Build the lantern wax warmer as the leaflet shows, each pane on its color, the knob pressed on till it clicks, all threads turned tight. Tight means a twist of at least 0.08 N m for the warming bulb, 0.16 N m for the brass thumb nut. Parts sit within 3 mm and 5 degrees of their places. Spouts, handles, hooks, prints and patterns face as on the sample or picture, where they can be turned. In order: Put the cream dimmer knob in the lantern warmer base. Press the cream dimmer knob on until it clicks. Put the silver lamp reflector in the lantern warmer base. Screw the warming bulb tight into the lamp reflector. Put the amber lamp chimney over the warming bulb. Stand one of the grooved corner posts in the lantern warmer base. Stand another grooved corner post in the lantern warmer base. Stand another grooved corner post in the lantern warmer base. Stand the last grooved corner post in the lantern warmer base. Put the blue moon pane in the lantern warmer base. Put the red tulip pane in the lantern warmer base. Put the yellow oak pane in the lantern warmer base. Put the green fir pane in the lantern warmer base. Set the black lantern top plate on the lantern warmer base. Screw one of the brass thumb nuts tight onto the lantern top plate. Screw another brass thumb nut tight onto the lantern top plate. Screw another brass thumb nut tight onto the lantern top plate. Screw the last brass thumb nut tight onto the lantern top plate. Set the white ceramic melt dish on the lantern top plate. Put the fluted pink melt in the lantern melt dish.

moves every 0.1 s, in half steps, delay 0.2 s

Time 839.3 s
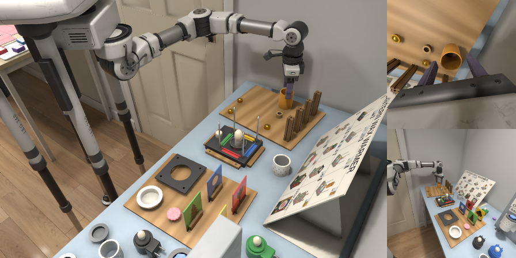C541 R578671486500600500515500599070e500615532

hold
hold
R500498500500500500460
R500498500500500500460
R500500500500500500460
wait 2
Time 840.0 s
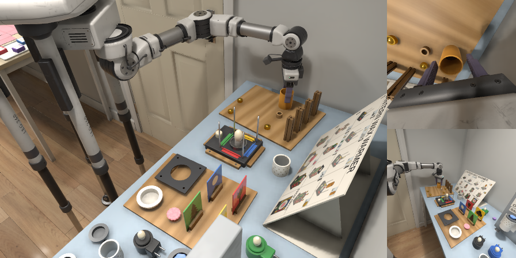C541 R578675486500600500515500599070e500617533

R500500500500500500460
R500500500500500500490
R500500500500500500490
R500500500500500500490
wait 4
R500484500
R499468498
R491450492
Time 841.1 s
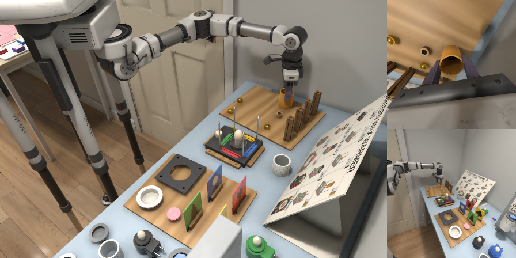C541 R578675486500600500515500599049e500617533

R479442479
R459444459
R440450440e495480504
R430454430501500502500
R427452427
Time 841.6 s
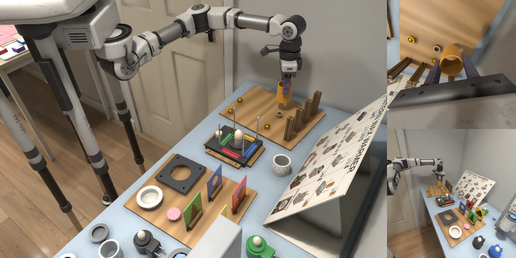C541 R572662479501600500515500599049e499611533

R426452426
R426454426
R427454427
R427454427
R426454426
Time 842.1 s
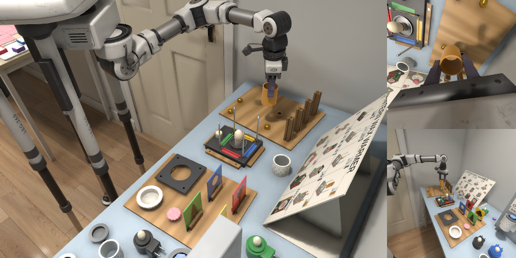C541 R554650460501600500514500599049e499605532

R426458426
R427476427
R431500429
R439538436
R447568447
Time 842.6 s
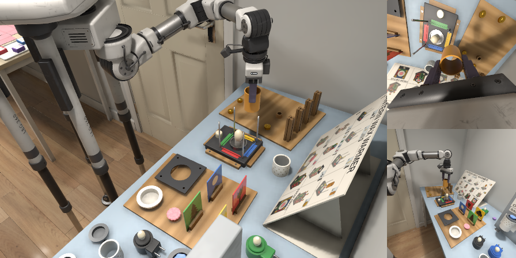C541 R538641443501600500514500599049e502598525

R465584467
R481582482
R492564493
R498542497
R500518500
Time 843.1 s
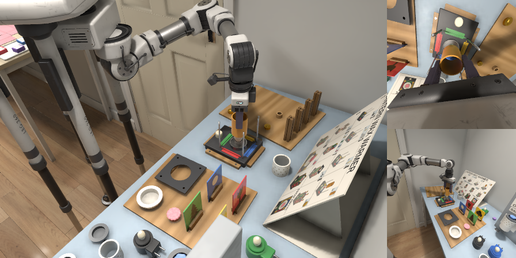C541 R526659431500600500515500599049e507603520

R500506500
hold
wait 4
R500510500
R500520500
R498530501
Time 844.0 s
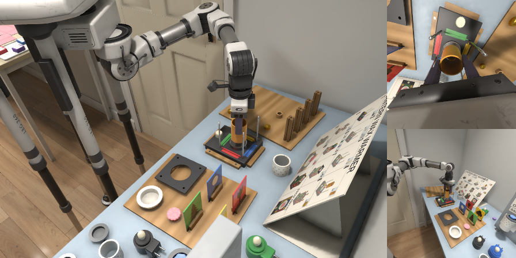C541 R526663431500600500515500599049e507606520

R500530503
R501524502
R500518500
hold
R500504500
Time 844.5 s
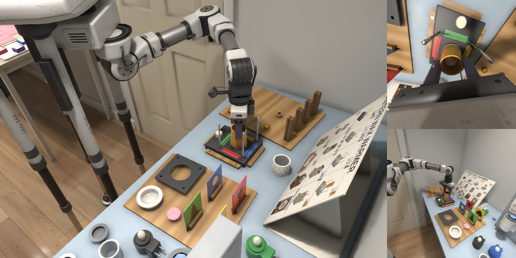C541 R526669431500600500515500599049e508609520

hold
hold
R500500500500500500512
hold
hold
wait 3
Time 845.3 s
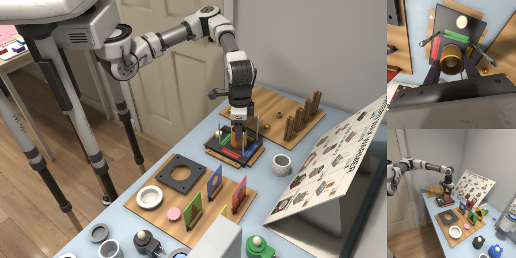C541 R526670431500600500515500599059e508609520

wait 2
R500484500
R503466500
R508440501500494500500
R518424501500488500475
R536426505500478500500
R552444506500468500500
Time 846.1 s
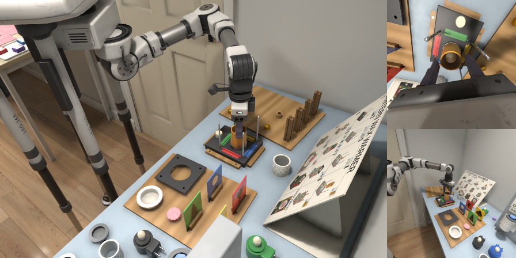C541 R527664431500600500513500599061e507606520

R562464508500462500500
R562474508500462500500
R562484508500460500500
R562490508500460500500
R562496508500462500500
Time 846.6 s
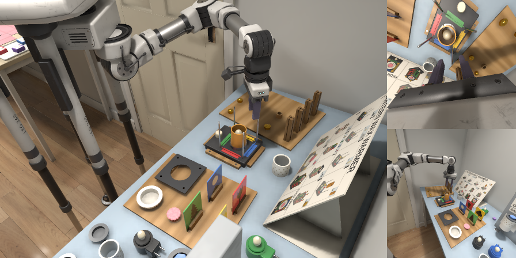C541 R539650433500600500486500599036e507599518

R562498508502462499500
R563500507502460499500
R563498507500460500500
R563500510499462498500
R560502510499464498500
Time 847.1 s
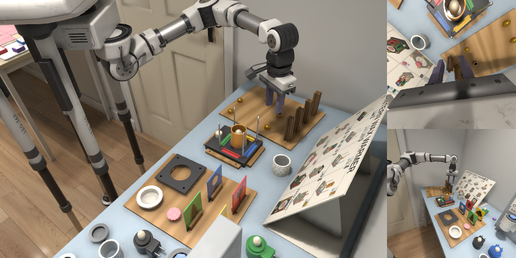C541 R555649436500600500453500588036e509598513

R549512505500470500500
R535526503500478500500
R520532503502488499500
R507528502
R500516500
